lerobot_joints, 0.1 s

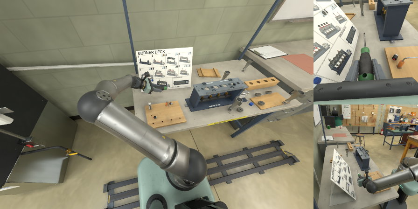R joints -61 57 -59 100 -15 56 -71, 548 2 89, 5 -86 -51, -100 -6 0, 33. Torso joints 431. Base. Camera 5 135 635, 59 -12 -80, -20 -98 0
{"j1.pos": -61.0, "j2.pos": 56.9, "j3.pos": -58.8, "j4.pos": 99.9, "j5.pos": -14.8, "j6.pos": 56.4, "j7.pos": -70.6, "grip.pos": 30, "t1.pos": 431.5, "forward.pos": 0.0, "left.pos": 0.0, "turn_left.pos": 0.0}

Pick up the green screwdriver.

{"j1.pos": -60.3, "j2.pos": 48.7, "j3.pos": -61.6, "j4.pos": 98.9, "j5.pos": -13.8, "j6.pos": 62.4, "j7.pos": -75.0, "grip.pos": 0, "t1.pos": 431.5, "forward.pos": 0.0, "left.pos": 0.0, "turn_left.pos": 0.0}
